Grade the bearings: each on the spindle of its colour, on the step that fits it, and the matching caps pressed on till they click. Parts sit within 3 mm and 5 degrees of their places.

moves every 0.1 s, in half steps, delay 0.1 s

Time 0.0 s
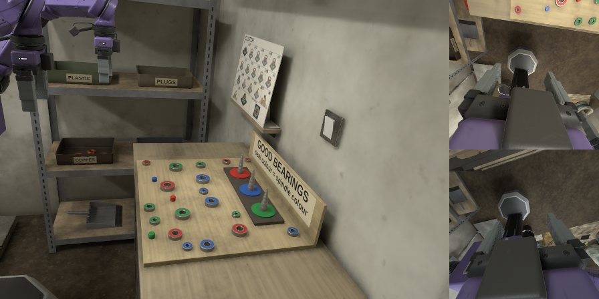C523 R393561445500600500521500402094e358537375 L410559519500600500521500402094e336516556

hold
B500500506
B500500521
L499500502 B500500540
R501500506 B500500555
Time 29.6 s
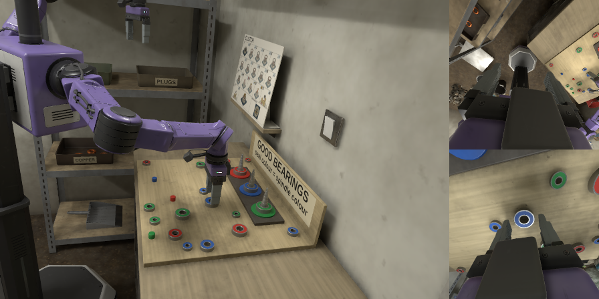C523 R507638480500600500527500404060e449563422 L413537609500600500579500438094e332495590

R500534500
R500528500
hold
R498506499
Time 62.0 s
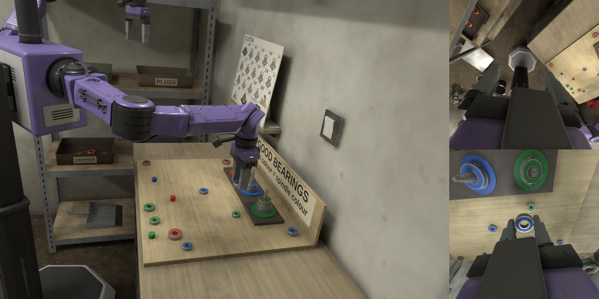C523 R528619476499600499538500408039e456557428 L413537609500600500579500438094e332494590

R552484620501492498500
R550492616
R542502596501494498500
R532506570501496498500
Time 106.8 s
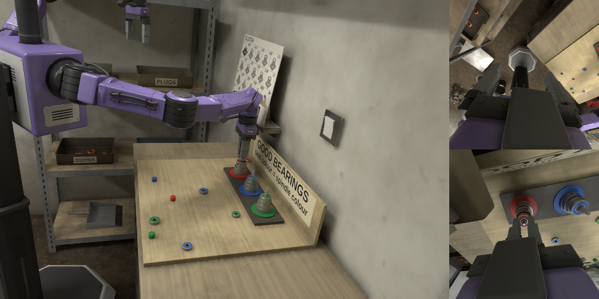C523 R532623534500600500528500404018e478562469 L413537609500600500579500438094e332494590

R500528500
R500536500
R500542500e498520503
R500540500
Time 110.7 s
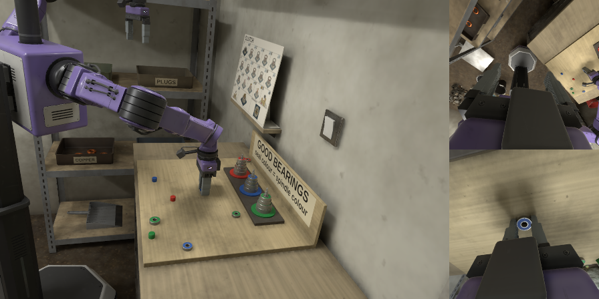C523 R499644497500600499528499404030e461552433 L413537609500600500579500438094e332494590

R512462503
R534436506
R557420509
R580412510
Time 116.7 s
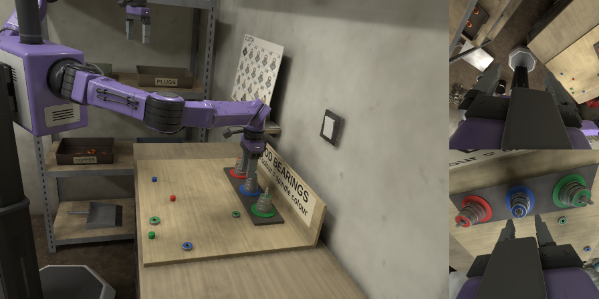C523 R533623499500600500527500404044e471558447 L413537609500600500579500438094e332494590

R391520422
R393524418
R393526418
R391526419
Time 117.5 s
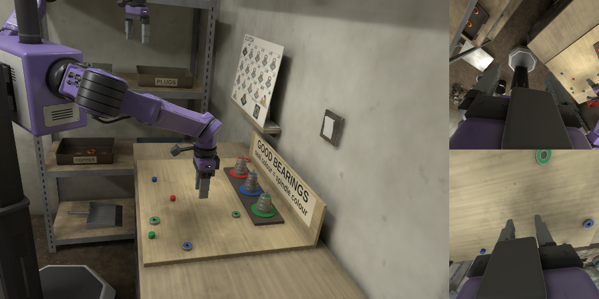C523 R495631472501600500527500404044e443542419 L413537609500600500579500438094e332494590

R393526418
R392524420
R397522423
R414518437
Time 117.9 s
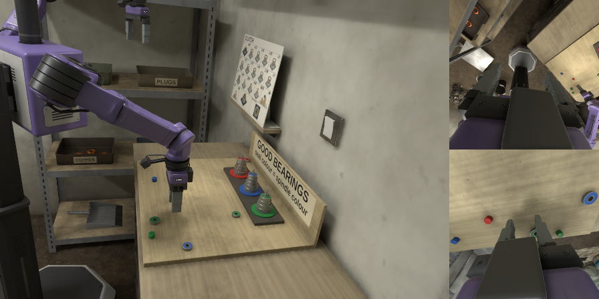C523 R477636457500600500527500404044e424536413 L413537609500600500579500438094e332494590

R436512452e440470500
R463506473e471476504
hold
hold
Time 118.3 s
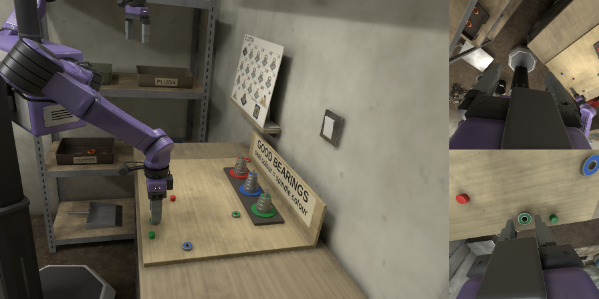C523 R466638449500600500527500404044e412531412 L413537609500600500579500438094e332494590

hold
hold
R500516500e519496503
R500532500e536492507
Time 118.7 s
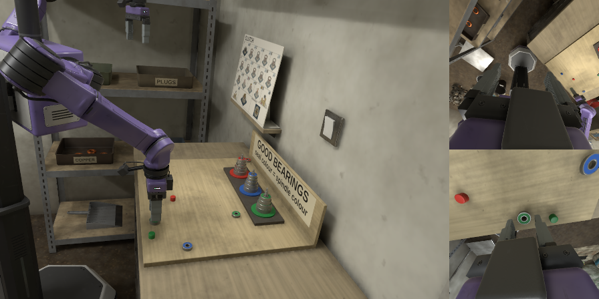C523 R466638449500600500527500404044e412530412 L413537609500600500579500438094e332494590

R500538500e539496507
R500528500e527502503
R500514500
hold
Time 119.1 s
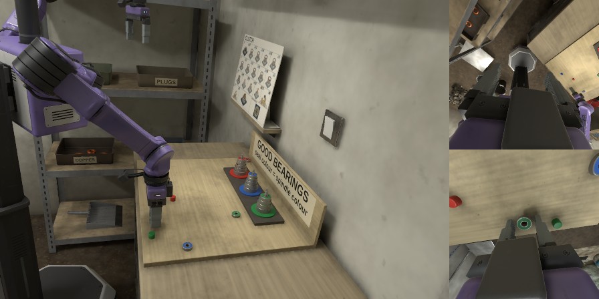C523 R466644449500600500528500404044e418530413 L413537609500600500579500438094e332494590

hold
R497500501500500500476
hold
hold
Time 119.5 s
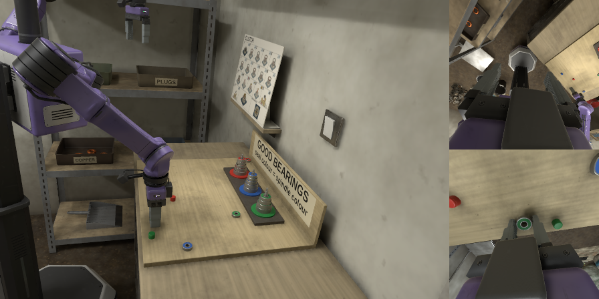C523 R466644449500600500528500404031e418530413 L413537609500600500579500438094e332494590

hold
R502498501
R511484502
R524466507
R555446515
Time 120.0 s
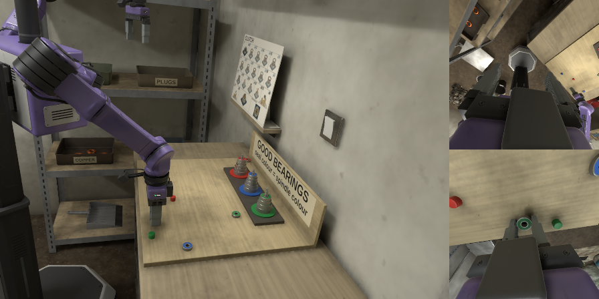C523 R467643450500600500527500404031e418530413 L413537609500600500579500438094e332494590

R583436524
R604434532
R615440534
R621446536
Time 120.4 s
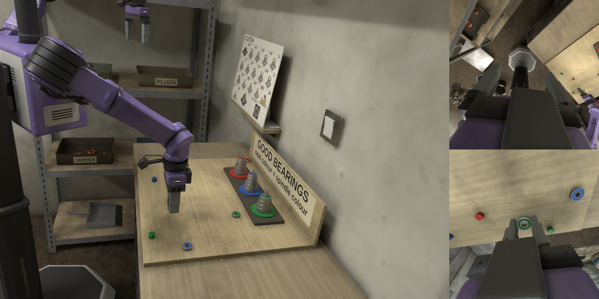C523 R481632454500600500527500404031e422529414 L413537609500600500579500438094e332494590

R622450537
R624454538
R624460538
R625464536
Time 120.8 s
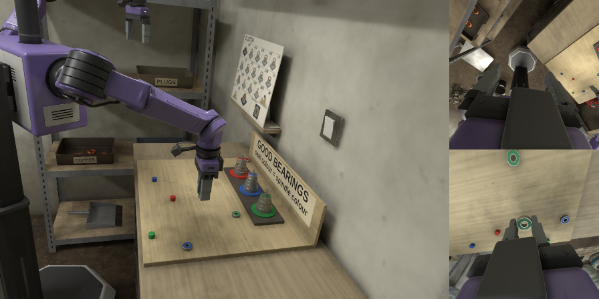C523 R502623460499600500527500404031e436533418 L413537609500600500579500438094e332494590

R627468537
R628474536
R630480537
R630488537
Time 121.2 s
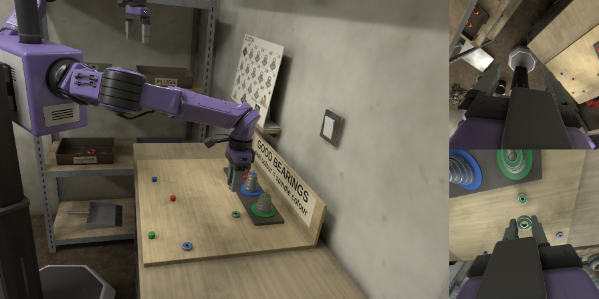C523 R524618466499600500528501404031e452541425 L413537609500600500579500438094e332494590

R625494536
R604502529
R578506521
R544506510
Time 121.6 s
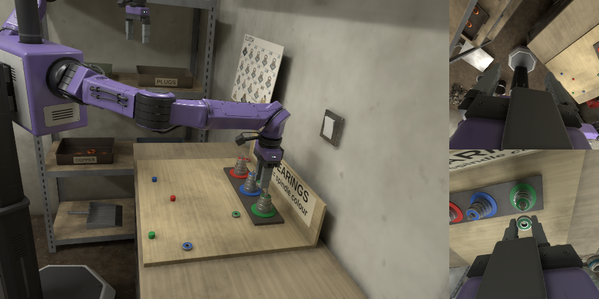C523 R545617473498600501527501404031e466554440 L413537609500600500579500438094e332494590

hold
hold
hold
hold
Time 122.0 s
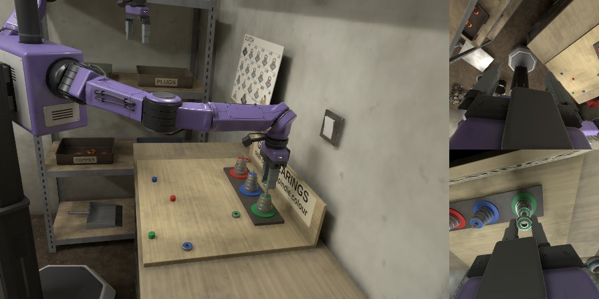C523 R549618473500600500527500404031e470558445 L413537609500600500579500438094e332494590

R500510500
R500520500
R498530499
R498532499
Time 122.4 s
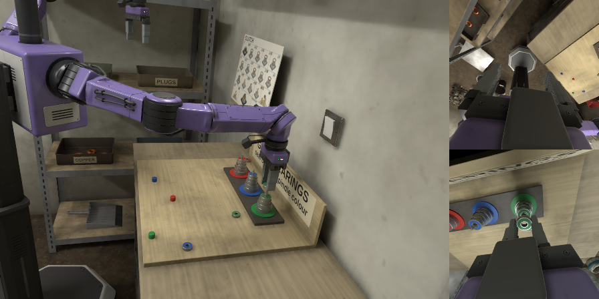C523 R549620473500600500528500404031e470558445 L413537609500600500579500438094e332494590

R498532499
R500528500
R500518500
hold
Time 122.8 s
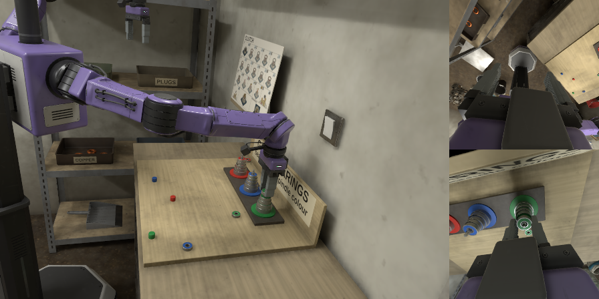C523 R549625473500600500528500404031e470559446 L413537609500600500579500438094e332494590

hold
hold
R500504500500500500513
hold
hold
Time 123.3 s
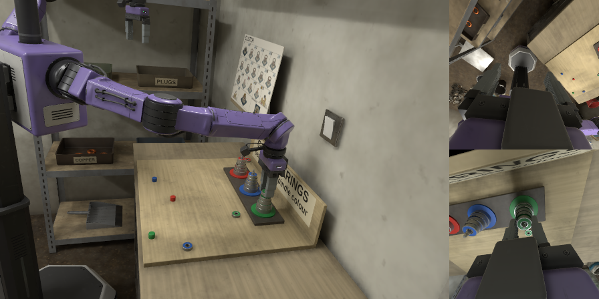C523 R549625473500600500527500404042e470559446 L413537609500600500579500438094e332494590

hold
R498496499
R498480499
R500468500
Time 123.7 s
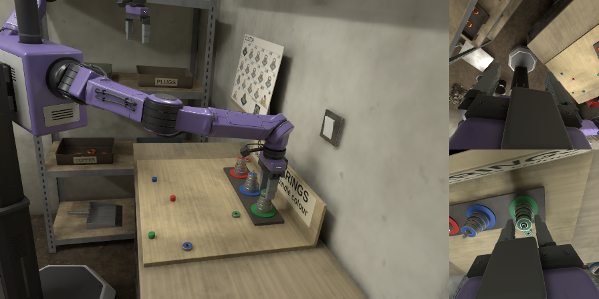C523 R549626473500600500527500404044e470559446 L413537609500600500579500438094e332494590

R500472500
R499488502
hold
hold
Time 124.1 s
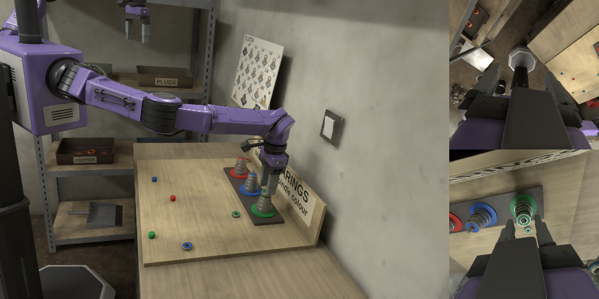C523 R549622473500600500527500404044e470558445 L413537609500600500579500438094e332494590

R500502500500500500474
hold
R500500500
hold
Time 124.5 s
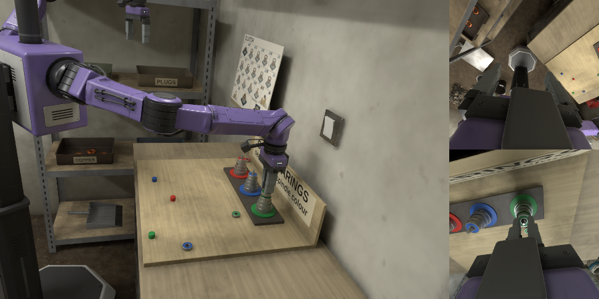C523 R549622473500600500527500404018e470558445 L413537609500600500579500438094e332494590

R500504500
R500514500
R500522500
R500528500
R498532499
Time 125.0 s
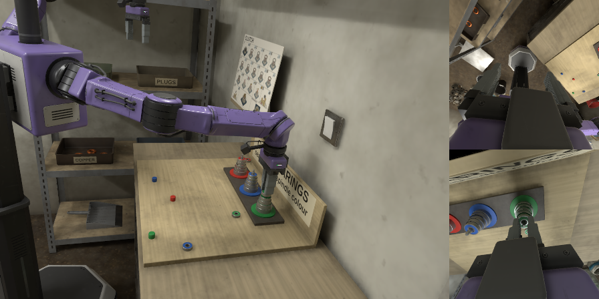C523 R549623473501600500527500404018e470558446 L413537609500600500579500438094e332494590

R498540499
R501540498
R501538498
hold
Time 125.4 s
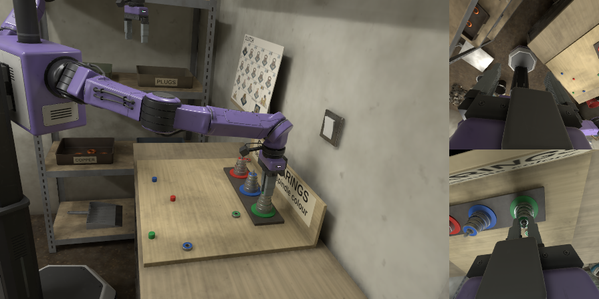C523 R549625473502600501527500404018e470559446 L412537610500600500579500438094e332494590

hold
hold
R501514498
R498494499
R485488494
